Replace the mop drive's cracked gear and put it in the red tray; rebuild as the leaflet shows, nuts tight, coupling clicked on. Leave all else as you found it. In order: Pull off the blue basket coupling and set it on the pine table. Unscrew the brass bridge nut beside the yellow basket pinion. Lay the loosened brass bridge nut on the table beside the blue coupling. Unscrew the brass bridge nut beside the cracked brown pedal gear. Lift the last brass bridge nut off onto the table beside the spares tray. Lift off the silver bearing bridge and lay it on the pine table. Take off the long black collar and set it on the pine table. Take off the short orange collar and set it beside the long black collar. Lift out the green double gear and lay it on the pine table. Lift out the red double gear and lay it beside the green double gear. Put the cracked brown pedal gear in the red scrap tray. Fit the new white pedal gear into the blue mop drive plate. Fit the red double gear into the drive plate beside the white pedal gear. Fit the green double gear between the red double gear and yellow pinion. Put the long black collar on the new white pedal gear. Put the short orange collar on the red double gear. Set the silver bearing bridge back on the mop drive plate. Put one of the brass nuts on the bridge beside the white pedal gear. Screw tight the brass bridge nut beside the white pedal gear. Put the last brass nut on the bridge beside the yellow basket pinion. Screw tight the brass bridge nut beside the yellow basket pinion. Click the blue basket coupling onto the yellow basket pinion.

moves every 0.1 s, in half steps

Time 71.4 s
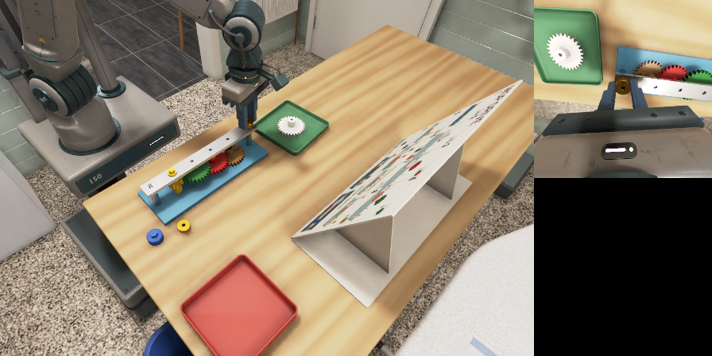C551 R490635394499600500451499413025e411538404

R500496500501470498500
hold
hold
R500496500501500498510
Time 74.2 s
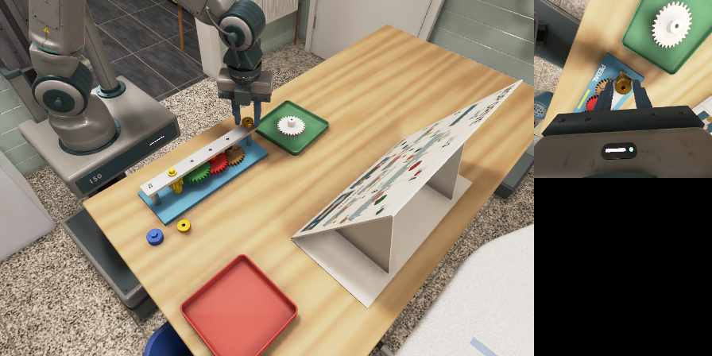C551 R490635394500600500597500478034e413538419

R500500500502574501500
R500500500499530502500
hold
R500500500500500500500
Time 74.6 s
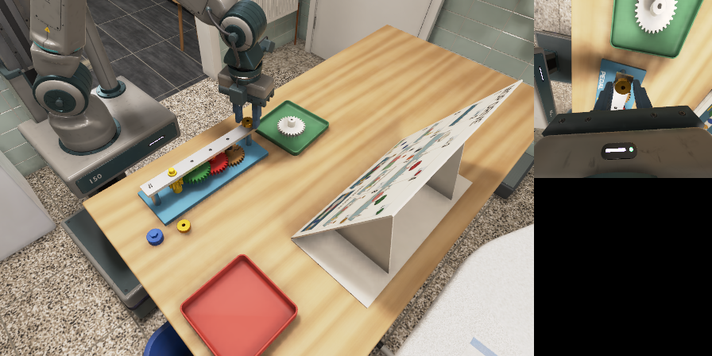C551 R490635393500600500590500456034e414538420

R500500500501498498466
hold
R500500500500500500500
hold
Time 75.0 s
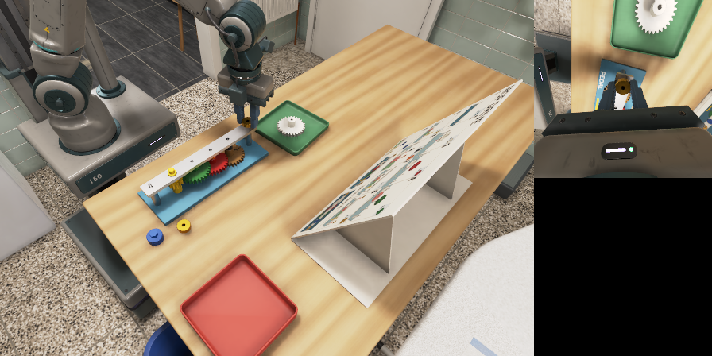C551 R490635393500600500590500456025e414538420

R500500500500492500500
R500500500500452500500
R500500500500406500500
R500500500498382499500
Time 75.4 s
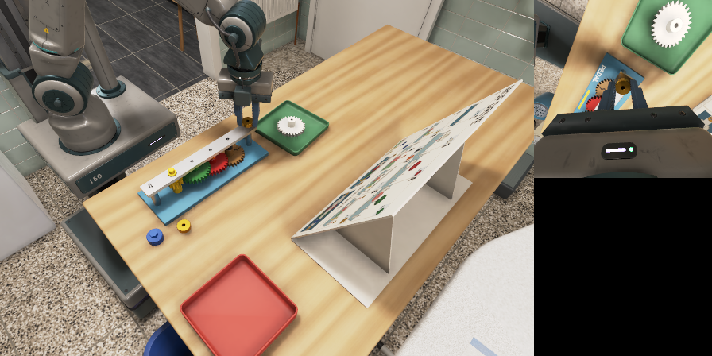C551 R490635393500600500600500498025e413538418

R500498500499376497500
R500498500499376497500
R500498500499376497500
R500498500499376497500
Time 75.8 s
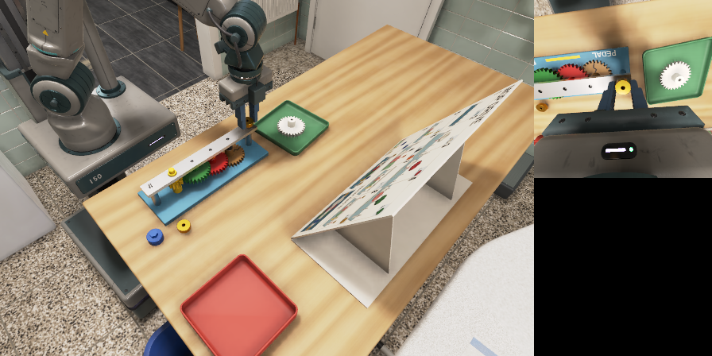C551 R490635394499600500566500575025e413538415

R500498500499376497500
R500498500499376497500
R500498500499376497500
R500496500499376497500
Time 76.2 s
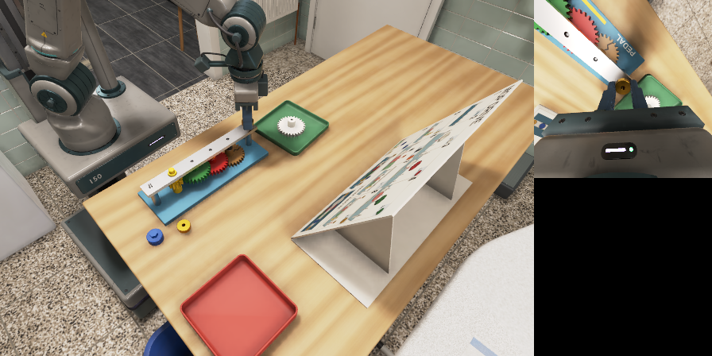C551 R490635394499600500485500599025e412538412

R499496502499376497500
R499496502499376497500
R499496502501376498500e496498494
R499494502501376498500
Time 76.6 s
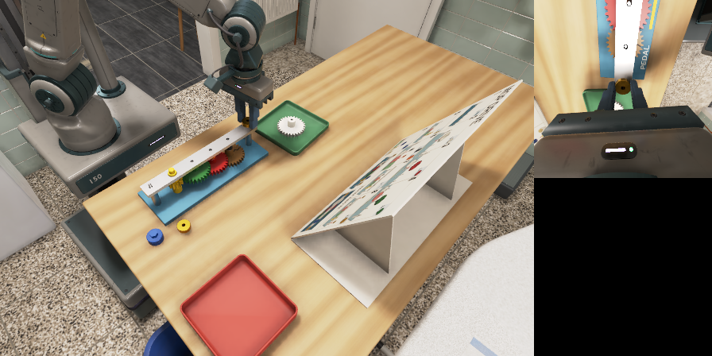C551 R490635394499600500414499552025e411538410

R499494502499376497500
R499490502499376497500
R500490500498376499500
R500492500500376500500
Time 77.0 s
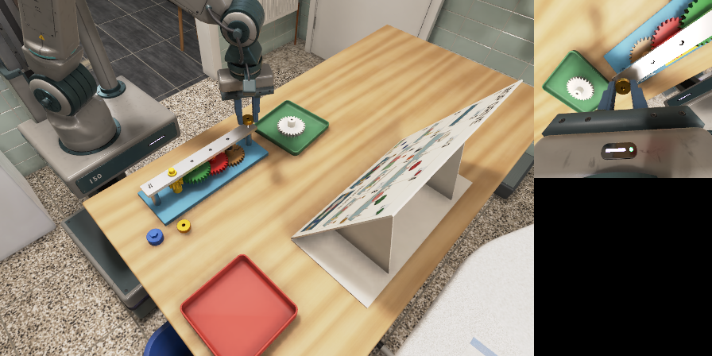C551 R490633394500600500406500467025e410537408

R500492500500384500500
R498494499500424500500
R500496500500468500500
hold
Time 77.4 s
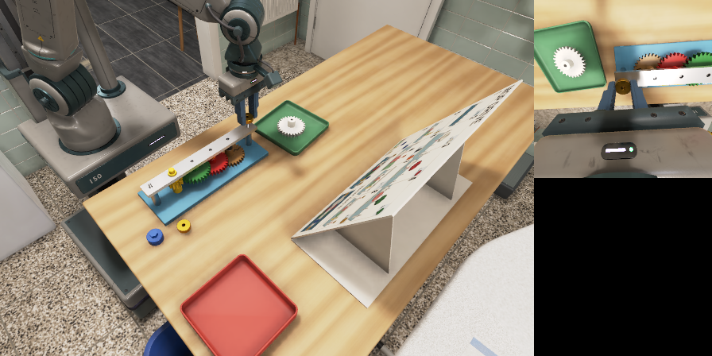C551 R490632394500600500429500429025e409537406

R500500500
R501500498500506500500
R511496491500532500500
R523492482500560500500
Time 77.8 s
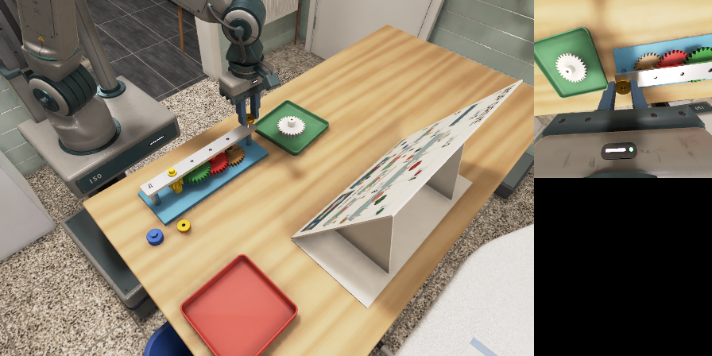C551 R492632393500600500420500440025e410537406

R531496479500584500500
R529504478502598501500
R528508480502604501500
R527508482500604500500
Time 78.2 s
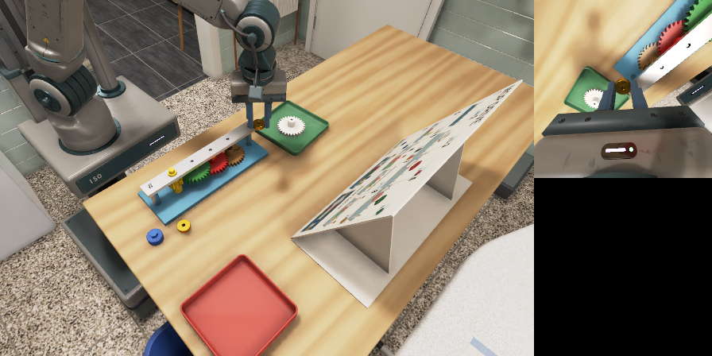C551 R497632388500600500400500504025e416540405

R525506483500604500500e530512512
R522508484500604500500
R522508484500606500500
R522508484502606501500
